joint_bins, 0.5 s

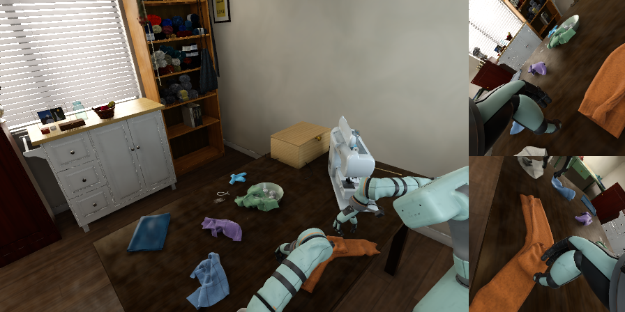R joints 86 64 -48 120 111 -94 47, 510 -112 86, -11 -16 -98, 56 81 -20, 26, tips 13 20 104, 18 58 105, 3 59 105. L joints 76 68 -33 136 107 -132 125, 509 190 119, 0 1 -100, -100 -9 0, 35, tips 13 -16 104, 18 -63 106, 3 -63 105. Torso joints 76. Base. Camera 84 600 845, 77 -44 -47, -54 -84 -8

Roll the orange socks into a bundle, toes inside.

43 194 185 177 102 202 85 81 128 128 128 128 128 128 128 128 128 127 128 128 128 127 128 128 111 128 128 128 128 128 128 128 128 128 128 128 128 128
